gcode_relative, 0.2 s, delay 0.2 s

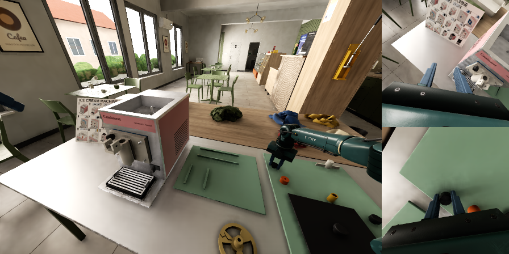R 493 -544 24, 0 0 -100, -87 -50 0, 27. L 510 380 412, 64 0 -77, 0 -100 0, 43. Base. Camera 118 -18 529, 85 -18 -50, -20 -98 0

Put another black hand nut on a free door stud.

T1 G91 G1 X0.2 Y-0.3 Z21.3 A0.0 B0.0 C0.0 S0.0
